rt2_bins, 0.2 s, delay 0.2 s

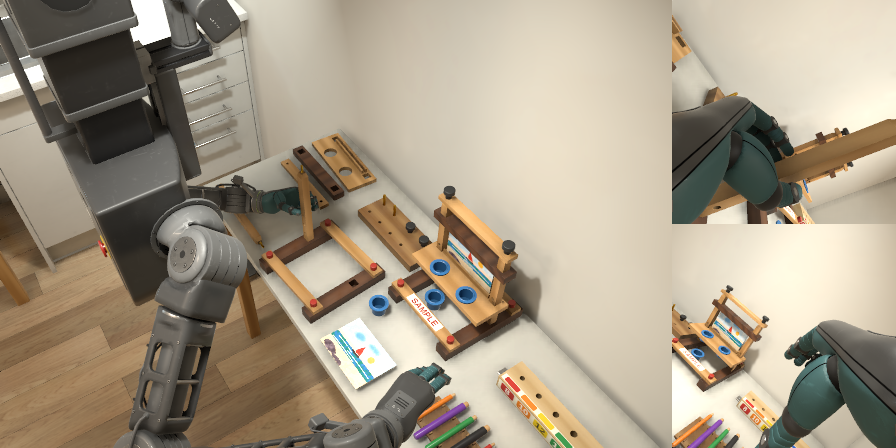R 236 -562 372, 39 14 -91, 86 30 41, 96, tips 15 -12 123, 21 106 124, 4 106 125, -13 107 122. L 408 128 141, 8 -97 23, -100 -7 7, 31, tips 15 -23 124, 24 -70 126, 6 -70 125, -10 -42 57. Base. Camera -114 -946 1366, 34 59 -73, 85 -53 -3

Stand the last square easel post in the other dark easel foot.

0 128 128 128 128 128 128 0 128 128 128 128 128 128 128 128 128 128 128 128 127 134 127 129 128 128 157 128 128 128 128 128 128 128 128 128 128 128 129 128 128 128
